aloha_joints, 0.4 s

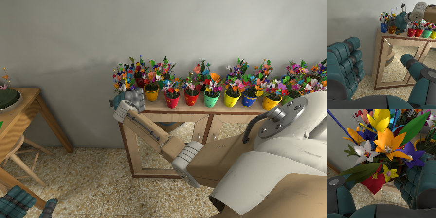R joints 23 11 69 -34 -47 144, 720 -416 932, 72 -48 -49, -55 -83 1, 66, tips 0 -47 180, 43 45 184, 14 45 184, -14 45 184, -43 45 184. L joints 0 11 77 107 -60 -5, 509 103 932, 54 -84 -3, -83 -54 16, 91, tips 0 60 180, 43 -57 184, 14 -57 184, -14 -57 184, -43 -57 184. Torso joints 652. Camera 78 -57 1554, 51 -50 -70, -69 -72 0
[-0.001, 0.184, 1.339, 1.861, -1.054, -0.094, 0.58, 0.000, 0.060, 0.180, 0.043, -0.057, 0.184, 0.014, -0.057, 0.184, -0.014, -0.057, 0.184, -0.043, -0.057, 0.184, 0.406, 0.191, 1.205, -0.597, -0.813, 2.521, 0.42, 0.000, -0.047, 0.180, 0.043, 0.045, 0.184, 0.014, 0.045, 0.184, -0.014, 0.045, 0.184, -0.043, 0.045, 0.184, 0.652]

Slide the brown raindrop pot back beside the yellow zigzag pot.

[-0.001, 0.184, 1.340, 1.862, -1.054, -0.094, 0.59, 0.000, 0.061, 0.181, 0.043, -0.057, 0.184, 0.014, -0.057, 0.184, -0.014, -0.057, 0.184, -0.043, -0.057, 0.184, 0.484, 0.188, 1.041, -0.762, -0.902, 2.769, 0.33, 0.000, -0.033, 0.178, 0.043, 0.039, 0.183, 0.014, 0.039, 0.183, -0.014, 0.039, 0.183, -0.043, 0.039, 0.183, 0.652]
